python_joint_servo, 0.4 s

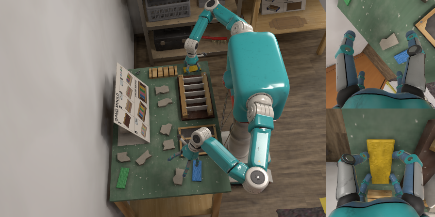R joints 43 76 -62 129 70 -77 9, 325 -325 -6, 0 1 -100, 59 80 1, 66, tips 0 -40 123, 40 0 123, 0 40 123, -40 0 123. L joints 20 85 -13 133 -116 87 -41, 398 425 146, 43 18 -89, 4 -98 -18, 126, tips 0 73 123, 73 0 123, 0 -73 123, -73 0 123. Torso joints 446. Base. Camera 348 1031 1509, 9 -56 -82, -99 -1 -11
right.servo_j([0.744, 1.329, -1.081, 2.243, 1.227, -1.337, 0.157])
right.gripper.move(0.066)
right.move_thumb(0.000, -0.040, 0.123)
right.move_index(0.040, 0.000, 0.123)
right.move_middle(0.000, 0.040, 0.123)
right.move_ring(-0.040, 0.000, 0.123)
left.servo_j([0.342, 1.479, -0.230, 2.317, -2.033, 1.526, -0.712])
left.gripper.move(0.126)
left.move_thumb(0.000, 0.073, 0.123)
left.move_index(0.073, 0.000, 0.123)
left.move_middle(0.000, -0.073, 0.123)
left.move_ring(-0.073, 0.000, 0.123)
torso.move(0.446)
base.move(0.000, 0.000, 0.000)

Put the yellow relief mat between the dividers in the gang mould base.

right.servo_j([0.786, 1.371, -1.042, 2.281, 1.304, -1.372, 0.158])
right.gripper.move(0.051)
right.move_thumb(0.000, -0.031, 0.121)
right.move_index(0.027, 0.000, 0.120)
right.move_middle(0.000, 0.027, 0.120)
right.move_ring(-0.030, 0.000, 0.121)
